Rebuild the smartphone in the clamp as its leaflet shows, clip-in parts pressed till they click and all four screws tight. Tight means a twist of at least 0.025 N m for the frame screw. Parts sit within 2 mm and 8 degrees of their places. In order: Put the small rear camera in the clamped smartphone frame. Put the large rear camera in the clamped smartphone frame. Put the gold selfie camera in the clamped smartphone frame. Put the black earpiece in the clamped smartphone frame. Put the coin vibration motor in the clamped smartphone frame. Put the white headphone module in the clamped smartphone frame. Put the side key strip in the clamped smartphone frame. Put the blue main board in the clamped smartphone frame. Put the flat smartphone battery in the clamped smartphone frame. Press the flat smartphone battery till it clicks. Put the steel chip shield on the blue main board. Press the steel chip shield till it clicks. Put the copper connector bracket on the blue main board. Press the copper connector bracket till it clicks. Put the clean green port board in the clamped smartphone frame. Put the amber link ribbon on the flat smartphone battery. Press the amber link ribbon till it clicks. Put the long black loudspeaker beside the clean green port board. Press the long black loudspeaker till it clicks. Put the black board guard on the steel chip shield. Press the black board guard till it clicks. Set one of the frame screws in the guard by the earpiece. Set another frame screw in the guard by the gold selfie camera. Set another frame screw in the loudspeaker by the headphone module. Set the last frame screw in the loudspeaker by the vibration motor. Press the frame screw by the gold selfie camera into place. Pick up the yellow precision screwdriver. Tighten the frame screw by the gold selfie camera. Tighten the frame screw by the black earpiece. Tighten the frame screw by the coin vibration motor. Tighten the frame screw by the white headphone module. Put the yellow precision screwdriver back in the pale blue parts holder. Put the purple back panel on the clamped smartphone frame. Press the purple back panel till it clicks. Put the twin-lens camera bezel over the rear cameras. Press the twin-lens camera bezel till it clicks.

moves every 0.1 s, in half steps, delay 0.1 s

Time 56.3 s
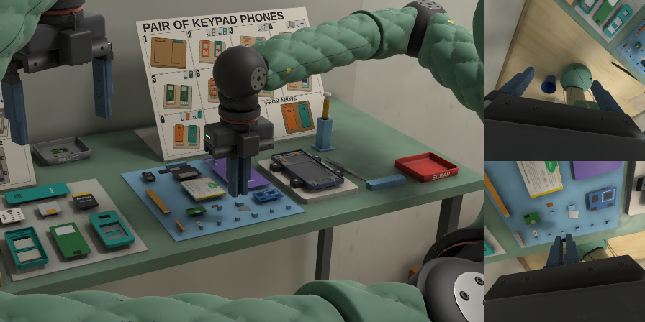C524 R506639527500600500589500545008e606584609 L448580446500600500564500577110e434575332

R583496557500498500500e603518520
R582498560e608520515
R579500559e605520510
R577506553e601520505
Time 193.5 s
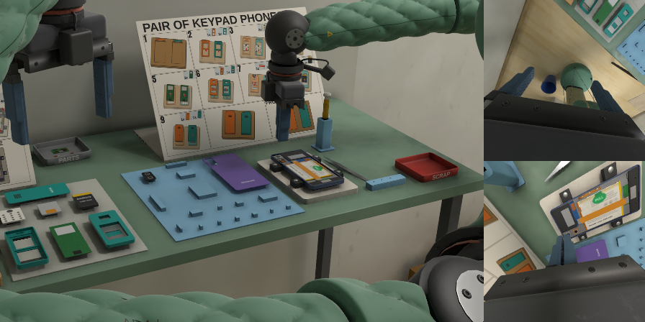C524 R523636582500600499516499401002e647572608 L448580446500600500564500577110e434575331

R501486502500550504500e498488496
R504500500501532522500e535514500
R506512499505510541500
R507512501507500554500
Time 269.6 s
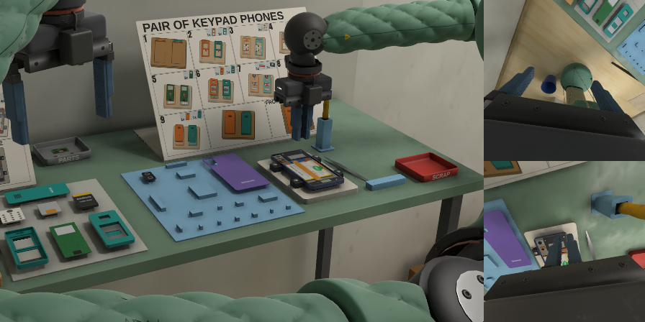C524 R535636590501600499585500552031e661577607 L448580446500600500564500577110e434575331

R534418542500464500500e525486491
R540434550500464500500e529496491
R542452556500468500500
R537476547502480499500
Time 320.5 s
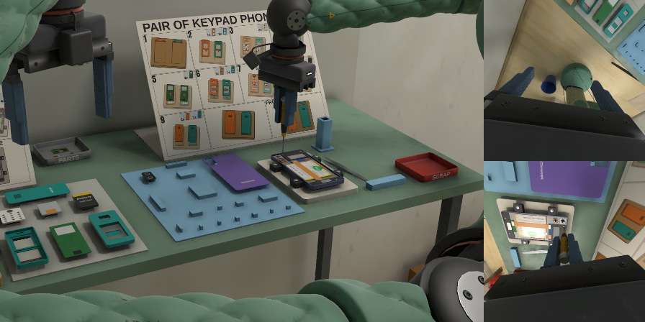C524 R524629582500600501433499574015e648561604 L448580446500600500564500577110e434575331

hold
R504502500
R504496500500492500500
R504496498499454498500
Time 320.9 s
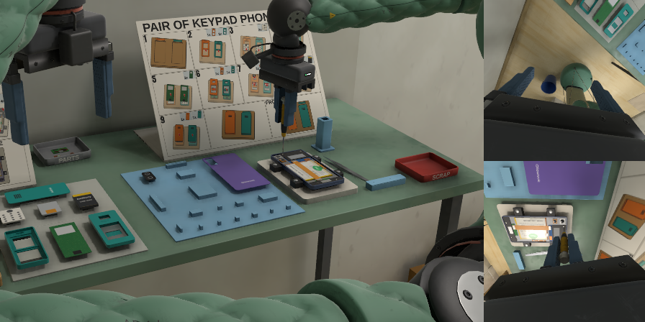C524 R524629583500600501433499574015e649562604 L448580446500600500564500577110e434575331

R501496497499412498500e488514508
R502498499500392500500
R504496498501390502500e494518507
R504498498500390500500
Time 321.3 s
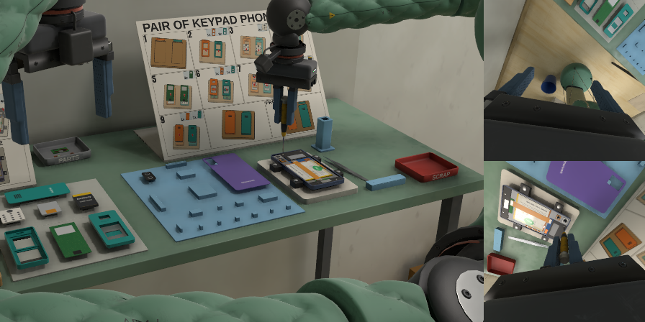C524 R524629583500600501402500519015e649565605 L448580446500600500564500577110e434575331

R502496499500390500500e490518507
R502500499500392500500
R502498499500392500500e490518507
R504498498500392500500
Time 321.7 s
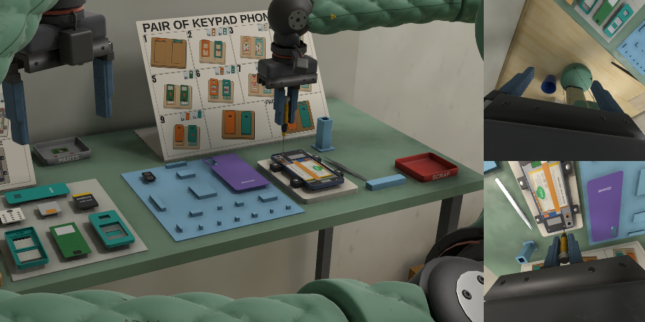C524 R524629582499600501420500440015e649569607 L448580446500600500564500577110e434575331

R502498499500388500500e492516506
R502498499500392500500
R502498499498390501500e492516506
R504498498498388501500
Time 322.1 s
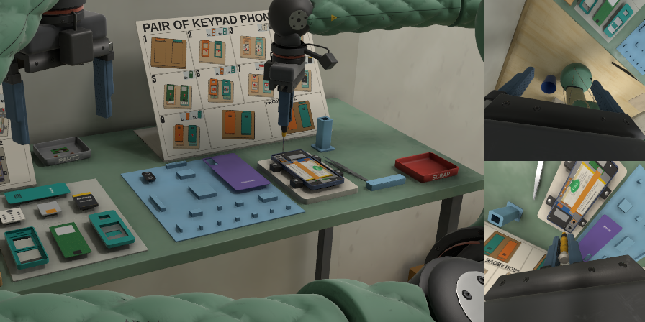C524 R524629582499600500491500400015e649573608 L448580446500600500564500577110e434575331

R502496499500388500500
R502498499500390500500e487514506
R502498499500390500500
R503498501500388500500e486512504
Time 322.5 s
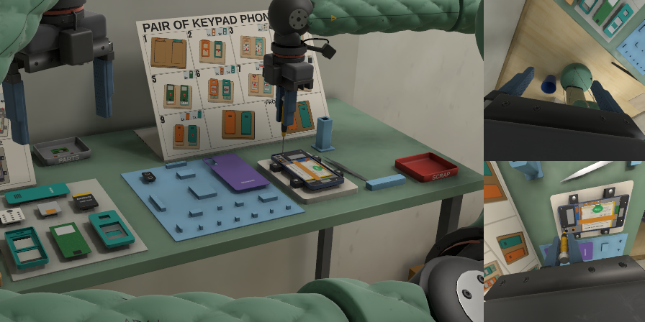C524 R524629582499600499569500427015e649576609 L448580446500600500564500577110e434575331

R503498501500390500500
R502498499500390500500e486512504
R502498499500390500500
R502496499500390500500e486512504
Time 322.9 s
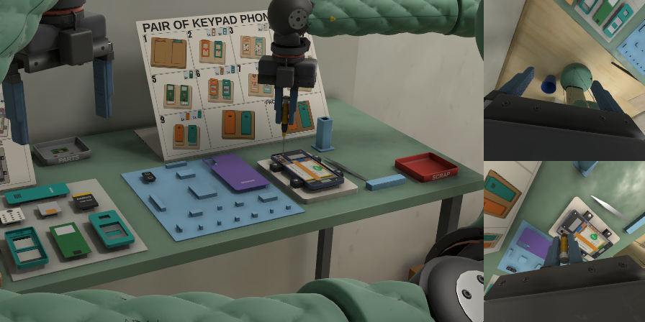C524 R524629583500600499600500503015e648579609 L448580446500600500564500577110e434575331

R502498499500392500500
R501498497500388500500e486512504
R502498499500390500500
R502496499500392500500e488508503
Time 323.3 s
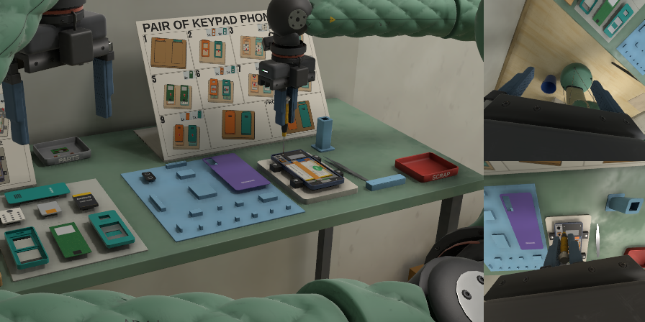C524 R524629583501600500565500576015e647581610 L448580446500600500564500577110e434575331

R502498499500388500500
R502498499500390500500
R502500499502422499500
R502498499502466499500e487500501
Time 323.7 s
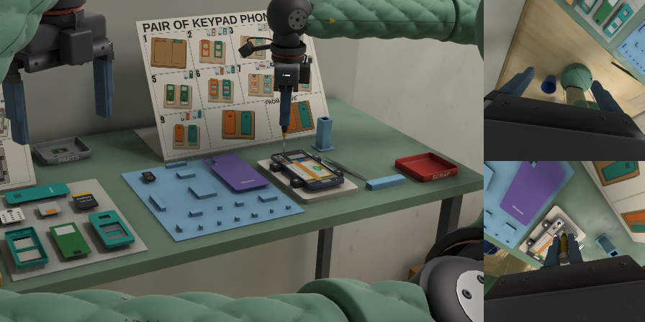C524 R524629583501600500491500600015e647584610 L448580446500600500564500577110e434575331

hold
R501496497
hold
hold
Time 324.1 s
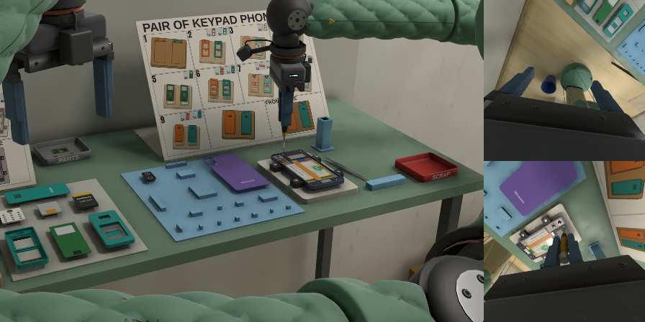C524 R524629582501600501483499599015e647583610 L448580446500600500564500577110e434575331

hold
R502496499
hold
R502496499
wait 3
R502498499
R502500499
R502502499498500501500
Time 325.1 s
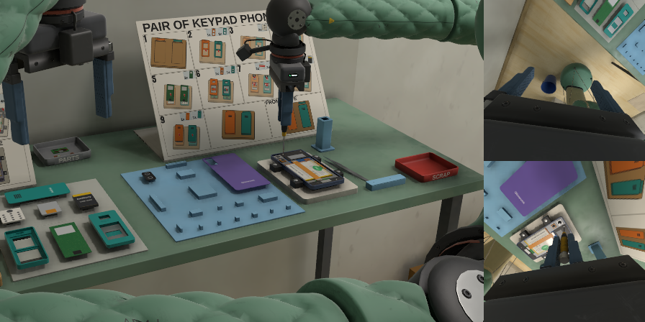C524 R524629583501600501484499599015e647583610 L448580446500600500564500577110e434575331

hold
hold
hold
R502502499
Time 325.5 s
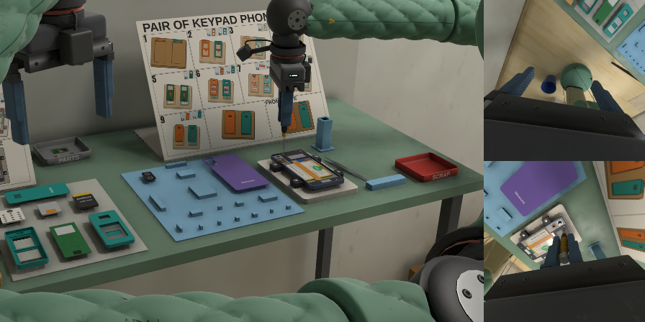C524 R524629583501600500484500599015e647583610 L448580446500600500564500577110e434575331

R502504499501506502500
R502506499501546502500
R503506501500588500500e491496500
R503506501500606500500
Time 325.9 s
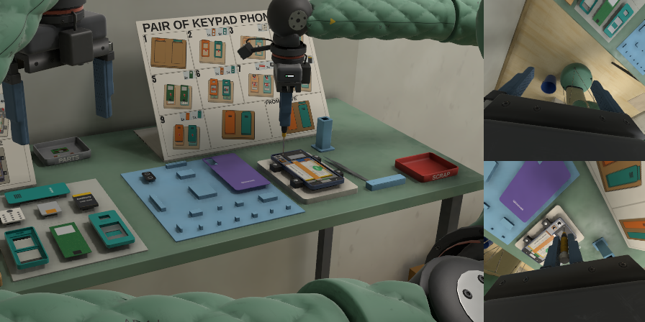C524 R524629583500600500517500598015e647583610 L449580446500600500564500577110e434575331

R502506499500610500500e493490499
R504506500500610500500
R504506500500614500500e497492499
R504504500500612500500
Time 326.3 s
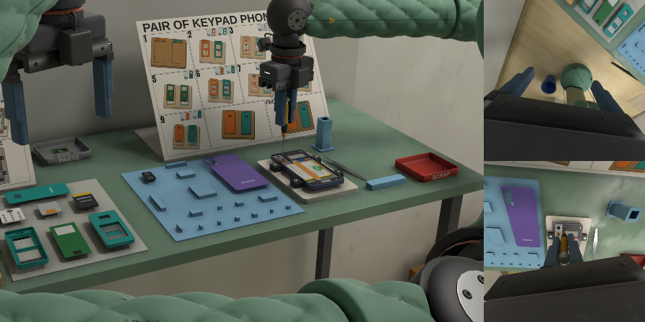C524 R524629583500600500590500543015e648580610 L448580446500600500564500577110e434575331

R504504498500610500500e493492499
R502504499500608500500
R502504499500610500500e493490499
R504504498500612500500
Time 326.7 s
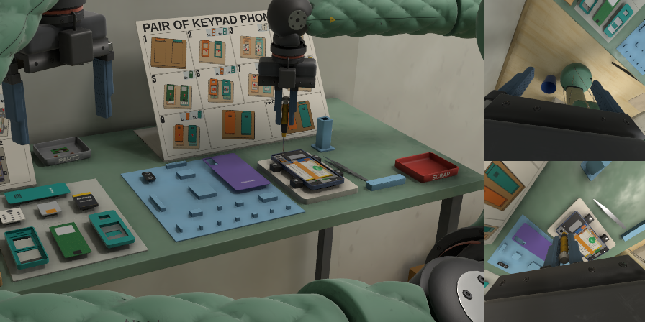C524 R524629583500600499593500463015e648578609 L448580446500600500564500577110e434575331

R504504498500612500500e495490498
R502504499500612500500
R502504499500610500500e493490499
R502504499500614500500
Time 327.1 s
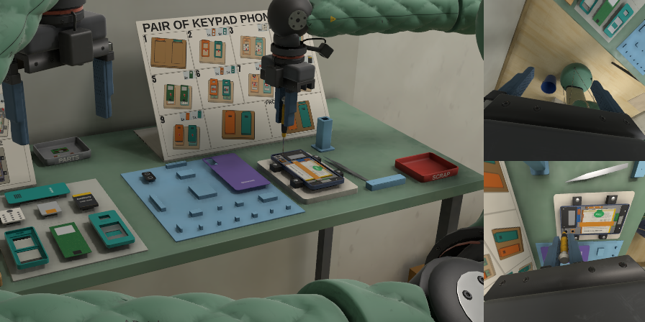C524 R524629582500600499534499406015e648575608 L448580446500600500564500577110e434575331

R502504499500612500500e495488498
R502504499500610500500
R502504499500610500500e492486497
R502504499501610502500
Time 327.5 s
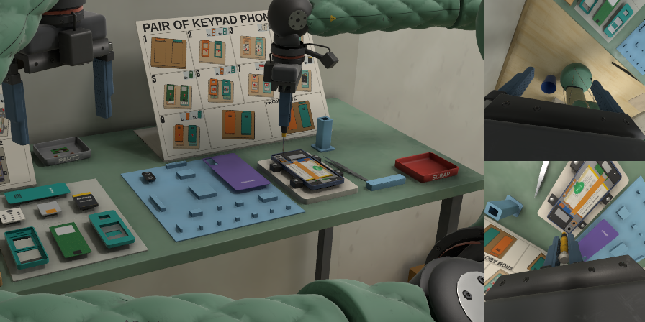C524 R524629582500600499453499412015e649572607 L448580446500600500564500577110e434575331

R502504499501610502500e492486497
R502504499500612500500
R502504499500612500500e489484496
R502504499500610500500
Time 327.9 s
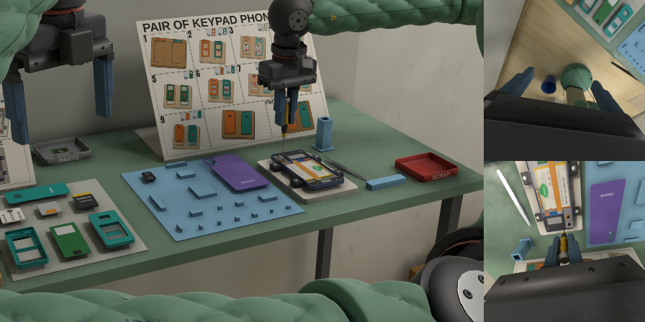C524 R524629582499600500406499466015e649568606 L448580446500600500564500577110e434575331

R502504499500612500500e489484496
R503504501500608500500
R503504501500610500500e489482496
R503504501500610500500
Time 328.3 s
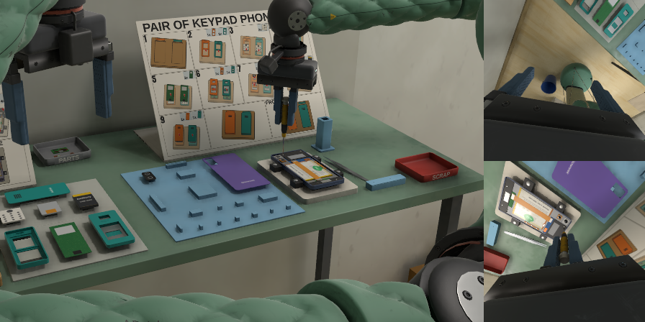C524 R524629582500600500412500547015e649564605 L448580446500600500564500577110e434575331

R503504501502578499500
R502504499502532499500
hold
hold
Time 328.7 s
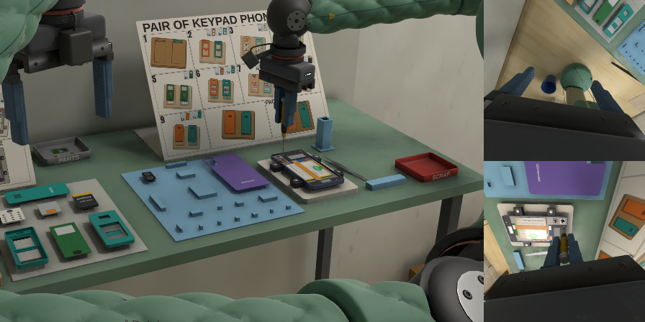C524 R524629582500600501434500575015e648562604 L448580446500600500564500577110e434575331

R503498501
R503494501501492502500
R503494501501452502500e495504502
R502494499500412500500
